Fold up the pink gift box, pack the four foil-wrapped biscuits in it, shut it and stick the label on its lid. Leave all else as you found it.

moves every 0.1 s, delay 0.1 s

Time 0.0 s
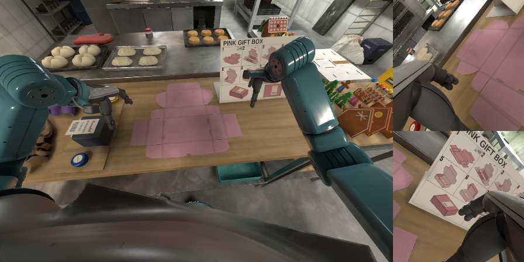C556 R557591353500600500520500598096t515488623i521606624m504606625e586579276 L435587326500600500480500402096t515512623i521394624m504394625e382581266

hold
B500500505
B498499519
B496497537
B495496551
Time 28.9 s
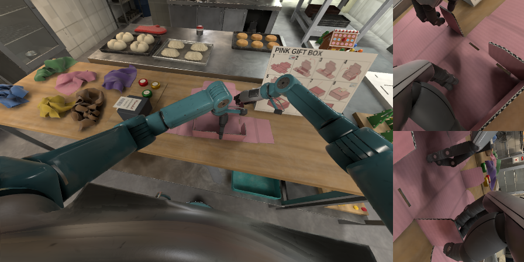C556 R560621372507586550401500514017t515531624i521563625m504562625e593570280 L530627335503592462475464410096t516509622i521394624m504395625e455583303

Rt500504500i500496500m500495500
Rt500504500i500496500m500495500
R501502503t500504500i500496500m500495500
R501502502t500504500i500496500m500495500
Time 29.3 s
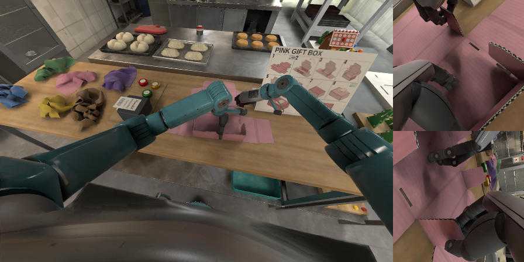C556 R560622372507586550401500514006t515536624i521558625m504555625e593570280 L530626335503592461475463410096t515510623i521394624m504394625e455583303

R500499499499500501500t500504500i500496500
R500497496498500501500t500499500i500495500m500500499 Lm500477494
R499495492496500500500t500502499i500498500m500498499
R499494488496500500500t501510497i499497498m500496498e513494495
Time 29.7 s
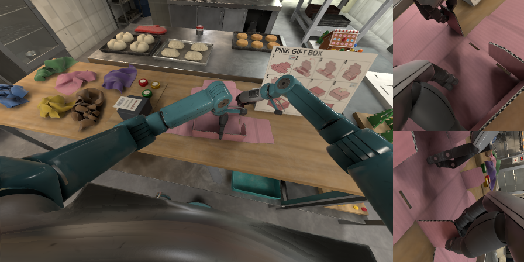C556 R560621371507587549401500514001t515537625i522554626m504553626e594570279 L530626335503592461475463410096t515510623i521394624m504394625e455583303

R499495485496500501500t502518494i499493496m500494497e515495493
R499496483495500501500t503521492i499490495m500492496e514498492 Lt501498500
R498498481494499501500e513500491
R498501481494499501500
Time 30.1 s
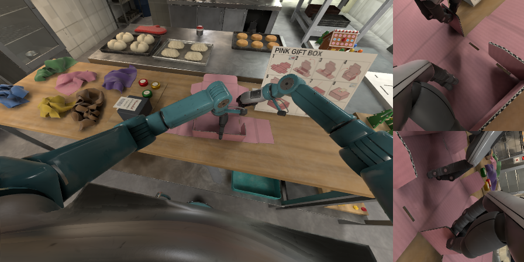C556 R559618365507589544401500514000t514539624i521552624m504552625e600568276 L530627335503592461475463410096t515510623i521394624m504394625e455583303

R498504480495500501500
R498507479495500501500
R498510480
R498513481 Lm501476494
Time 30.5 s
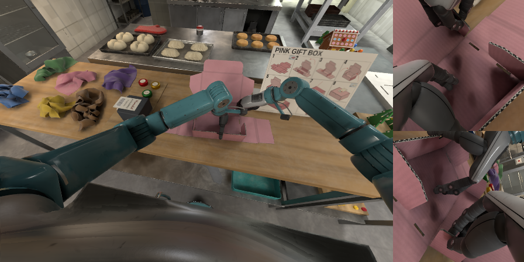C556 R558618356505592539401500513000t513539624i521552624m503552625e605569272 L530627335503592461475463410096t516509622i521394624m504394625e455583303

R499515484
R499516487
R500515490
R500514493
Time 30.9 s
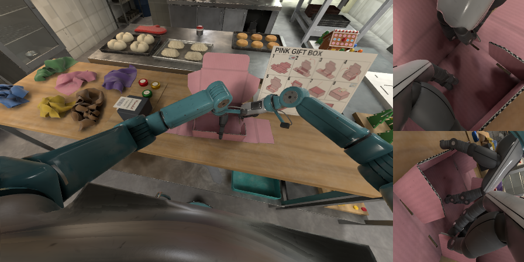C556 R557622350505592539401500513000t513539624i521552624m503552625e608571267 L530627335503592462475463410096t516509622i521394624m504394625e456583303

hold
R501507500t506519492
Lm500476493
hold
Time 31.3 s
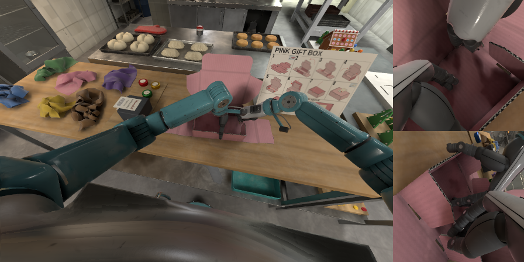C556 R556624348505592538401500513000t513539624i521552624m503552625e608572266 L530627335503592462475463410096t516509622i521394624m504394625e456583303

hold
Rt504513496i499494498m501495498
Rt501503499i500499499m500499499
R502505501t500499500i500501500m500501500
Rt500499500i500501500m500501500
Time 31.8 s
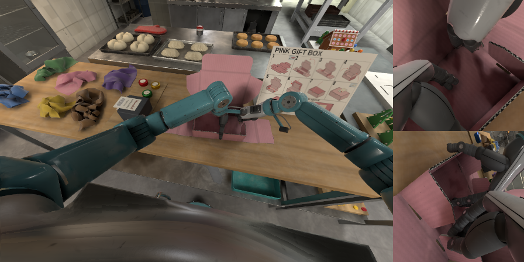C556 R556624348505592538401500513000t513538624i521553624m503553625e608572266 L530627335503592461475463410096t516509622i521394624m504394625e456584303

Rt501498500i500502500m500502500 Lm500477494
Rt501498500i500503500m500502500
Rt501494500i500508500m500509500
Rt501489500i500513501m500513500 Lm500477495
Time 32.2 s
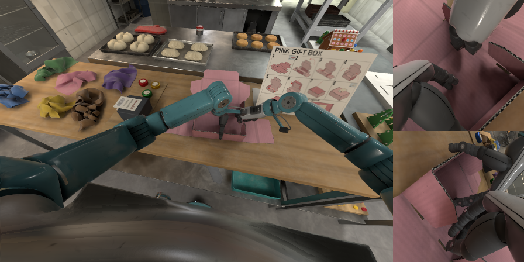C556 R557625347505593538401500513005t513536624i521555624m503555625e608573266 L530627335503592461475463410096t516509622i521394624m504394625e455584303

Rt501484500i500517501m500516500
Rt501482500i500519501m500517500 Lm500478495
Rt501481500i500519500m501518500
Rt501482500i500518500m501518500
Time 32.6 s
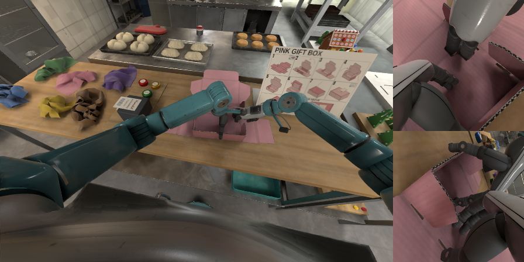C556 R557625347505593538401500513043t514518624i521576626m503575625e608573266 L530627335503592462475463410096t516509622i521394624m504394625e455583303

Rt501482500i500518500m500518500
Rt500484500i500514500m500518500
Rt500485499i500514499m500517500
Rt500490499
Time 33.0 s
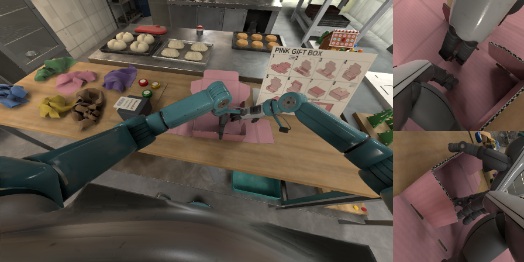C556 R557625347505593538401500513088t515495625i521598626m504599626e608573266 L530627335503592462475463410096t516509622i521394624m504394625e455584303

Ri500505499
hold
hold
hold
hold
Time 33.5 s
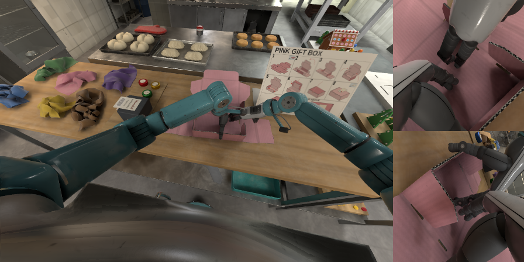C556 R557625347505593538401500513096t515488623i521606624m504607625e608573266 L530627335503592462475463410096t516509622i521394624m504394625e455584303

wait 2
R501501502
R501494502500501500500
R504475500500502501500
R509463499500505502500
R513470499500511504500 Lt501499500
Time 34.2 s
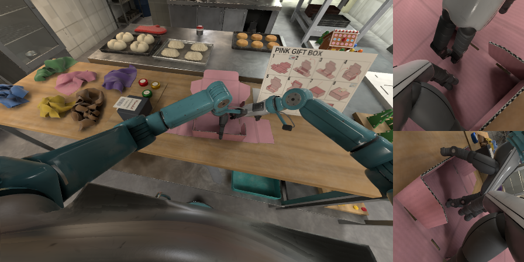C556 R558618347505592538401499515096t515488623i521606624m504607625e610571265 L530627335503592462475463410096t516509622i521394624m504394625e455584303

R516483501500515506500e516491487
R517492502500517507500
R517497503500518507500
R517500503500518507500
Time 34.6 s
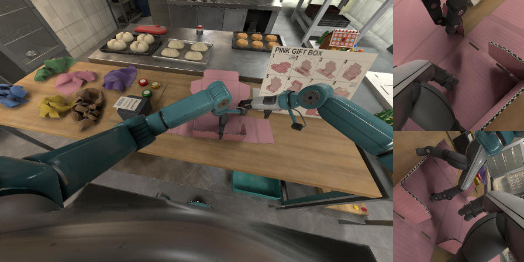C556 R564610346506593537407491537096t515488623i521606624m504607625e616567260 L530626335503592462475463410096t516509622i521394624m504394625e455583303

R517501503500517507500
R517501503500517507500
R517501503501518507500 Lm500478495
R516501502501518507500
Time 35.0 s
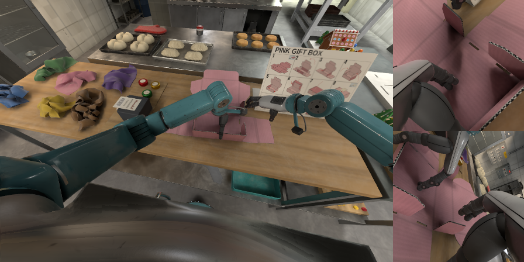C556 R571610346506593536421482559096t515488623i521606624m504607625e620567254 L530626335503592462475463410096t516509622i521394624m504394625e455583303

R516501502500517507500
R517501503500517507500
R517501504500518507500
R516502503500518507500
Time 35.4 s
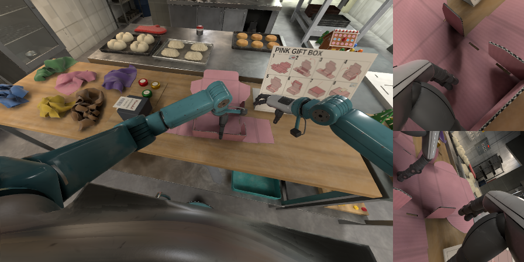C556 R577609346505593536441474577096t515488623i521606624m504607625e622569248 L530626335503592462475463410096t516509622i521394624m504394625e455583303

R517502503501518507500
R517502502501518506500
R517502502500518506500
R516502503500518507500
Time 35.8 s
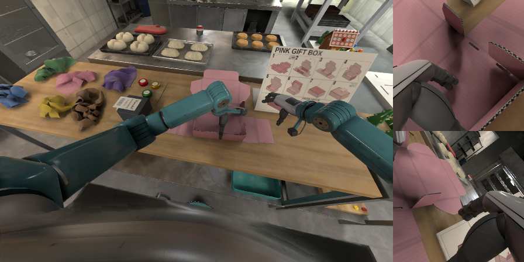C556 R584609346506593535466469589096t515488623i521606624m504607625e622572244 L530626335503592462475463410096t516509622i521394624m504394625e455583303

R516503503500517506500
R517505503500518505500
R517510503500518504500
R517519503501518500500
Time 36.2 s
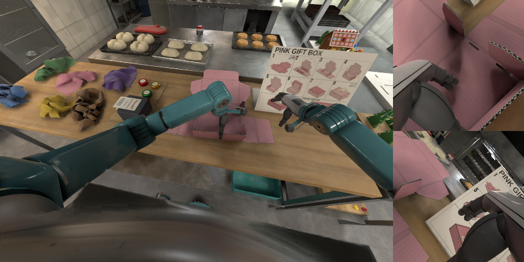C556 R591610347507594534493466594096t515488623i521606624m504607625e620577242 L530626335503592462475463410096t516509622i521394624m504394625e455583303

R514529503500515495500
R509540503499509488500
R504542502498503485500e484516503
R501527501499500490500
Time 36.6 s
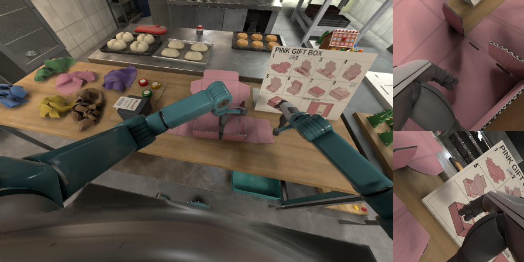C556 R597623347522592532507466594096t515488623i521606624m504607625e614585241 L530626335503592462475463410096t516509622i521394624m504394625e455583303

hold
R500503502
R500502503499500500500
hold
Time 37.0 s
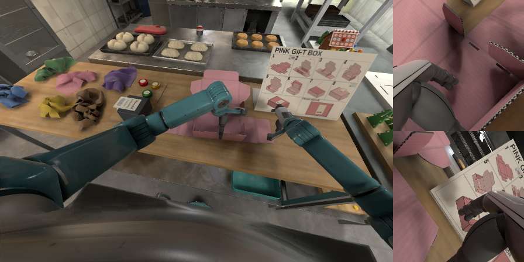C556 R597627347527591532504466594096t515488623i521606624m504607625e612587242 L530627335503592462475463410096t516509622i521394624m504394625e455584303

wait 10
Lm501478495
hold
hold
hold
hold
Lm500478495
hold
hold
hold
hold
hold
hold
hold
hold
R500503502
R500507501499500498500
R499510501499500497500
R496508502500500497500 Lm500477494
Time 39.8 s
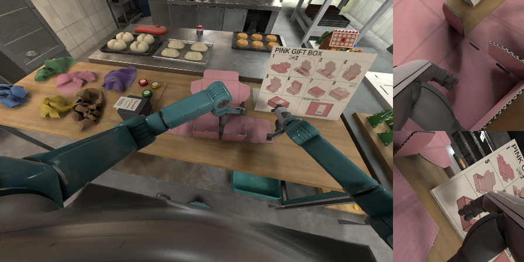C556 R597628347528591531504467594096t515488623i521606624m504607625e611588242 L530627335503592462475463410096t516509622i521394624m504394625e455584303

R493504503
R491504503
R492503503500500501500
R497501503500500505500t504499500
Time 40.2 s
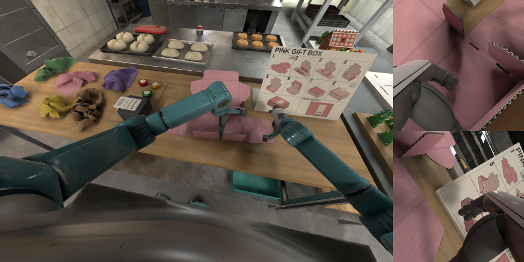C556 R594629347531590531503467594096t512488623i521606624m504607625e609589243 L530627335503592462475463410096t516509622i521394624m504394625e455584303

R502498502501500510500
R506497502502500515500t505499500
R507498501502500518500t506500500
R507499501502500519500 Lt500499500
